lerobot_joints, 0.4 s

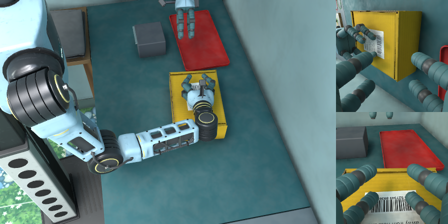R joints 11 2 -2 76 78 -73 1, 513 -32 118, 26 93 -26, 96 -27 0, 32, tips 19 -24 131, 19 24 131, -19 24 131, -19 -24 131. L joints 48 26 -35 59 90 -95 -89, 534 134 180, -20 -72 -67, 18 64 -74, 41, tips 19 29 131, 19 -29 131, -19 -28 131, -19 29 131. Torso joints 774. Base. Camera 186 -698 1022, 18 53 -83, 95 -33 -1
{"right_j1.pos": 11.3, "right_j2.pos": 2.3, "right_j3.pos": -2.4, "right_j4.pos": 75.8, "right_j5.pos": 78.2, "right_j6.pos": -72.6, "right_j7.pos": 1.4, "right_grip.pos": 29, "right_thumb_x.pos": 18.9, "right_thumb_y.pos": -24.2, "right_thumb_z.pos": 131.1, "right_index_x.pos": 18.6, "right_index_y.pos": 24.3, "right_index_z.pos": 131.0, "right_middle_x.pos": -18.6, "right_middle_y.pos": 24.1, "right_middle_z.pos": 130.7, "right_ring_x.pos": -18.6, "right_ring_y.pos": -24.2, "right_ring_z.pos": 131.2, "left_j1.pos": 48.2, "left_j2.pos": 25.8, "left_j3.pos": -35.5, "left_j4.pos": 58.9, "left_j5.pos": 90.1, "left_j6.pos": -94.5, "left_j7.pos": -89.3, "left_grip.pos": 37, "left_thumb_x.pos": 18.6, "left_thumb_y.pos": 28.7, "left_thumb_z.pos": 130.8, "left_index_x.pos": 18.6, "left_index_y.pos": -28.7, "left_index_z.pos": 130.9, "left_middle_x.pos": -18.6, "left_middle_y.pos": -28.3, "left_middle_z.pos": 130.6, "left_ring_x.pos": -18.6, "left_ring_y.pos": 28.8, "left_ring_z.pos": 130.9, "t1.pos": 774.3, "forward.pos": 0.0, "left.pos": 0.0, "turn_left.pos": 0.0}

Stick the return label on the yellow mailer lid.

{"right_j1.pos": 12.3, "right_j2.pos": 1.3, "right_j3.pos": -2.9, "right_j4.pos": 71.9, "right_j5.pos": 78.1, "right_j6.pos": -71.3, "right_j7.pos": -1.3, "right_grip.pos": 29, "right_thumb_x.pos": 18.9, "right_thumb_y.pos": -24.4, "right_thumb_z.pos": 131.2, "right_index_x.pos": 18.6, "right_index_y.pos": 24.1, "right_index_z.pos": 131.4, "right_middle_x.pos": -18.6, "right_middle_y.pos": 24.2, "right_middle_z.pos": 130.7, "right_ring_x.pos": -18.6, "right_ring_y.pos": -24.1, "right_ring_z.pos": 131.2, "left_j1.pos": 48.3, "left_j2.pos": 25.6, "left_j3.pos": -35.6, "left_j4.pos": 58.4, "left_j5.pos": 90.1, "left_j6.pos": -94.6, "left_j7.pos": -89.5, "left_grip.pos": 37, "left_thumb_x.pos": 18.6, "left_thumb_y.pos": 28.7, "left_thumb_z.pos": 130.7, "left_index_x.pos": 18.6, "left_index_y.pos": -28.8, "left_index_z.pos": 130.8, "left_middle_x.pos": -18.6, "left_middle_y.pos": -28.7, "left_middle_z.pos": 130.5, "left_ring_x.pos": -18.6, "left_ring_y.pos": 28.5, "left_ring_z.pos": 130.8, "t1.pos": 774.2, "forward.pos": 0.1, "left.pos": 0.0, "turn_left.pos": 0.0}
